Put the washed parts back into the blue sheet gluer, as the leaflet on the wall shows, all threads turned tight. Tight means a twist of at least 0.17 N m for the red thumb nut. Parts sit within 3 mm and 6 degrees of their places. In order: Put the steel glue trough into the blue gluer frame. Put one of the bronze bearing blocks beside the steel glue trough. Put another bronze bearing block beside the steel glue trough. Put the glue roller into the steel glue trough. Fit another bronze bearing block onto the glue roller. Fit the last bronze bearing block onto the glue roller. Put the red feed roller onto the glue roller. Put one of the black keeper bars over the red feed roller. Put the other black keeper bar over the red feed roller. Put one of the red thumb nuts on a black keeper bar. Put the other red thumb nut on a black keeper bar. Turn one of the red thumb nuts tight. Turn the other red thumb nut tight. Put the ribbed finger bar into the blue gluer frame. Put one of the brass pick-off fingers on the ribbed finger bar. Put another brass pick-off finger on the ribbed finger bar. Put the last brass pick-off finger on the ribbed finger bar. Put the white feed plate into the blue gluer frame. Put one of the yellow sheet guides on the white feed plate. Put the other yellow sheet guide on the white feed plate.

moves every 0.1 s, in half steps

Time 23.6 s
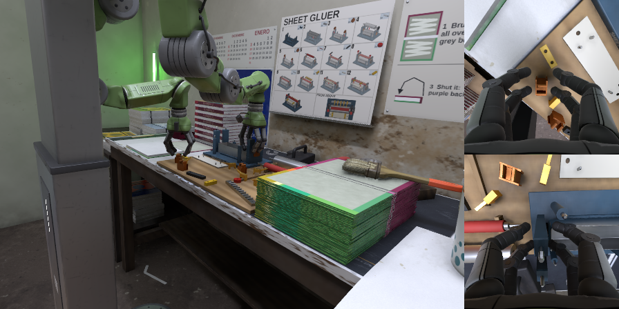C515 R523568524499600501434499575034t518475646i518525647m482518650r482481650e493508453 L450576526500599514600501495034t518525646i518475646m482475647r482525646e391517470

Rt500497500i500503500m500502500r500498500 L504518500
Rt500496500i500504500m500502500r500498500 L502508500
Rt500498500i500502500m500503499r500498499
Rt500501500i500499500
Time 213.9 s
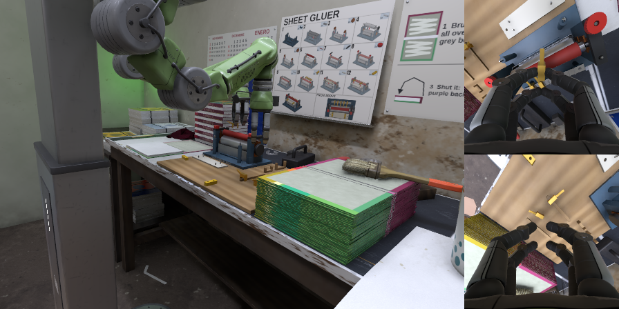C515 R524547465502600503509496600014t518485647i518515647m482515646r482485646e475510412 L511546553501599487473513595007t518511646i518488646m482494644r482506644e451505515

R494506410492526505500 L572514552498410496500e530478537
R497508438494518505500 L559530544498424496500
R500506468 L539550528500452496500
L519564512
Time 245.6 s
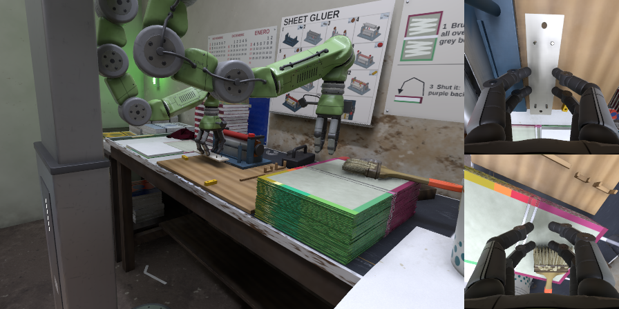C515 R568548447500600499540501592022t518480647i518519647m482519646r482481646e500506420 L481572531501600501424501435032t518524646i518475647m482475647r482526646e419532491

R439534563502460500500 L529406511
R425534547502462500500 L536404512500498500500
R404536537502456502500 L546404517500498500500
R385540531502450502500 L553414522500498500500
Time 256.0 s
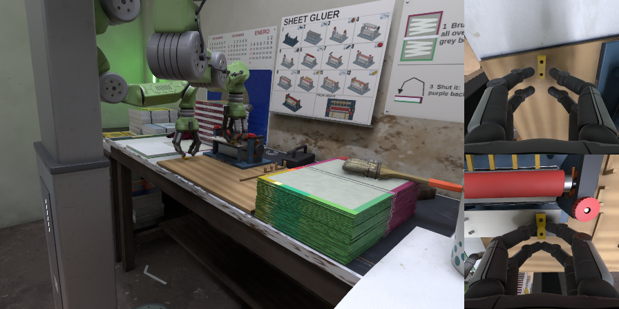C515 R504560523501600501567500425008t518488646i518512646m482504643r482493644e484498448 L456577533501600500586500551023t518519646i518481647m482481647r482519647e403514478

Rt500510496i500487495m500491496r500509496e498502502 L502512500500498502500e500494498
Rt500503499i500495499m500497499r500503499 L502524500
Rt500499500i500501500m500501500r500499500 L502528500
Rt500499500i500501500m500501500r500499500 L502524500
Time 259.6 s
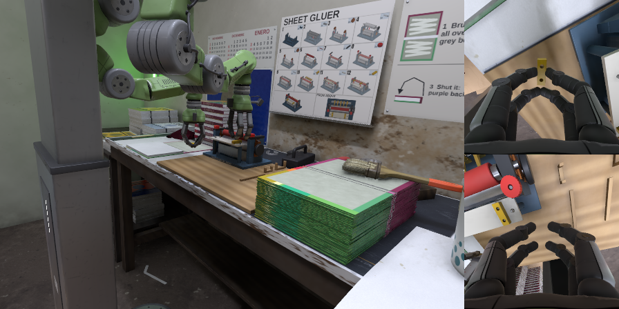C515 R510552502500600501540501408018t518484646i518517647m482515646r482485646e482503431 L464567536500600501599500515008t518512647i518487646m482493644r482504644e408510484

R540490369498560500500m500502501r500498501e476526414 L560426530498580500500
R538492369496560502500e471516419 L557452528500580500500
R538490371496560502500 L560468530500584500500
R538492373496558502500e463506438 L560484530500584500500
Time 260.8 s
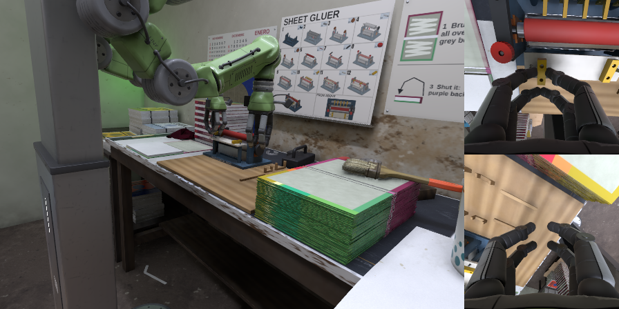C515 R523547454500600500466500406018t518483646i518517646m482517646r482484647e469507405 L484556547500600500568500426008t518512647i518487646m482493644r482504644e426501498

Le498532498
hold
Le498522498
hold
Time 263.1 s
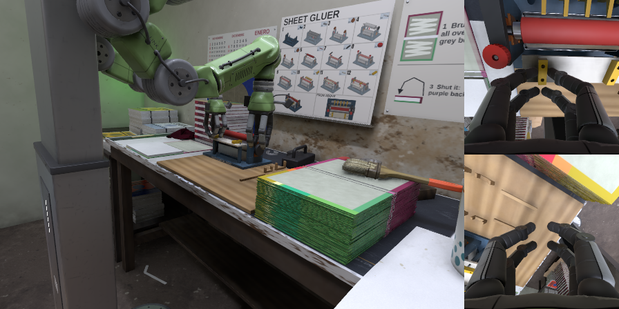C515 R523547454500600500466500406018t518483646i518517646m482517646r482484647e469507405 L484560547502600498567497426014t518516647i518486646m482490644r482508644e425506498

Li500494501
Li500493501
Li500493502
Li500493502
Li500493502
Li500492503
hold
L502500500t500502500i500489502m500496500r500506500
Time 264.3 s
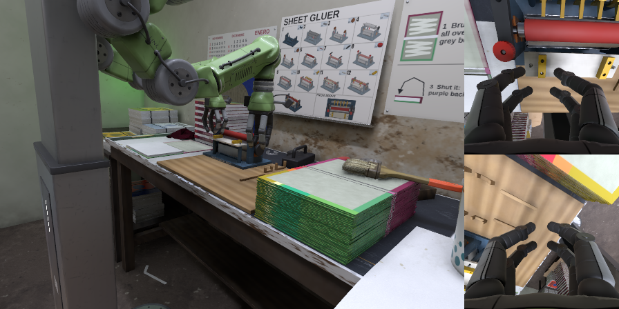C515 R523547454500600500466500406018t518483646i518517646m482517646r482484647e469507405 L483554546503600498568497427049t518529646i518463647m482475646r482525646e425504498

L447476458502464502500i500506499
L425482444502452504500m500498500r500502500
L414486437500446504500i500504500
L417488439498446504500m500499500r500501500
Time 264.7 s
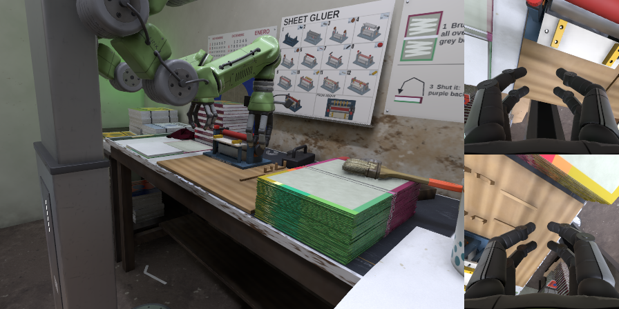C515 R523547454500600500466500406018t518483646i518517646m482517646r482484647e469507405 L469549536503600500587498450046t518530646i518469646m482470646r482530646e412505487

L438490451498456504500
L460494468498470504500
L482498484498484504500
L495502494
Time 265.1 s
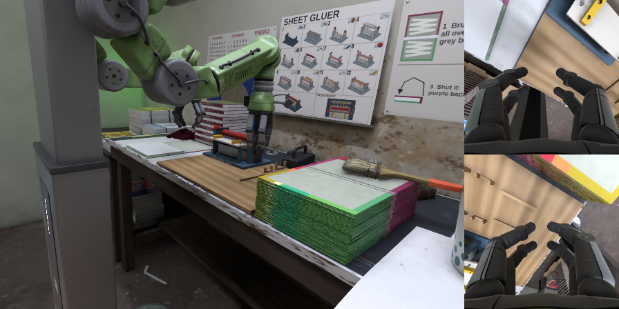C515 R523547454500600500466500406018t518483646i518517646m482517646r482484647e469507405 L458548529501600500596499472045t518530646i518469646m482470646r482530646e403505479

hold
hold
hold
Le500522500
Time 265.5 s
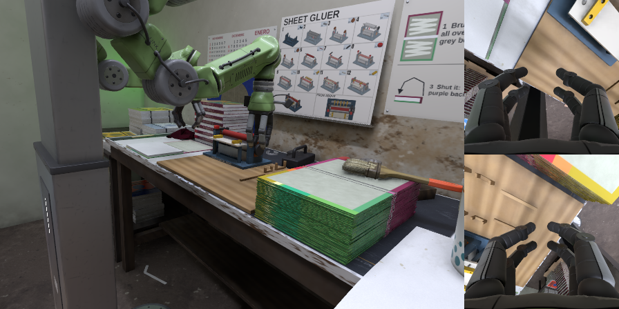C515 R523547454500600500466500406018t518483646i518517646m482517646r482484647e469507405 L458548529500600500596499472045t518530646i518469646m482470646r482530646e403504479

Le500522500
hold
Re498498498 Le500508500
hold
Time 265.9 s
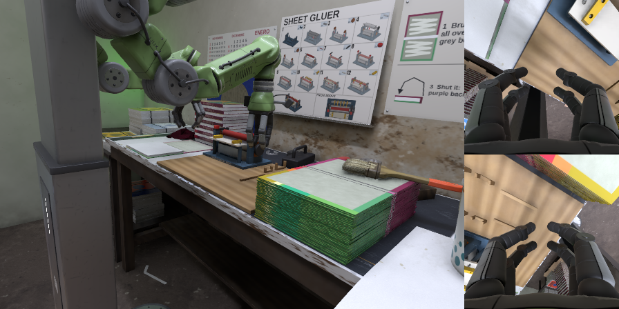C515 R523547454500600500466500406018t518483646i518517646m482517646r482484647e469507405 L458548529500600500596500472045t518530646i518469646m482470646r482530646e404507480

hold
hold
hold
hold
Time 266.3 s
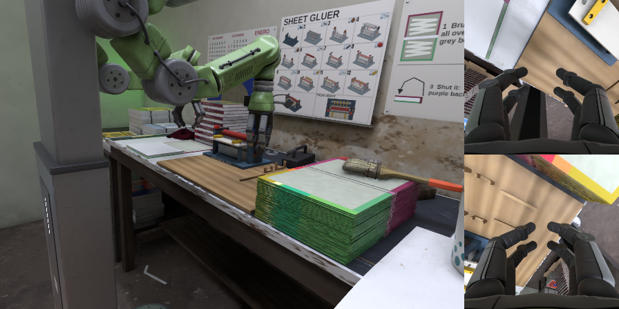C515 R523547454500600500466500406018t518483646i518517646m482517646r482484647e469507405 L458548529500600500596500472045t518530646i518469646m482470646r482530646e404507480

hold
hold
hold
hold
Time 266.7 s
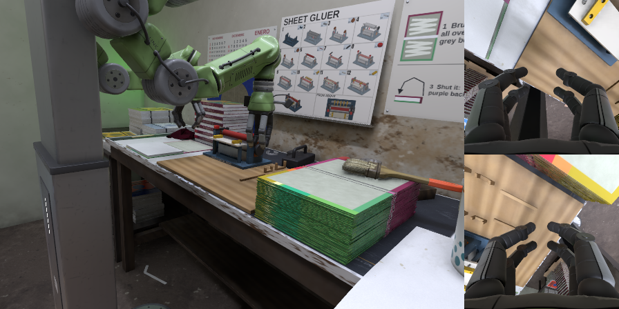C515 R523547454500600500466500406018t518483646i518517646m482517646r482484647e469507405 L458548529500600500596500472045t518530646i518469646m482470646r482530646e404507480

done
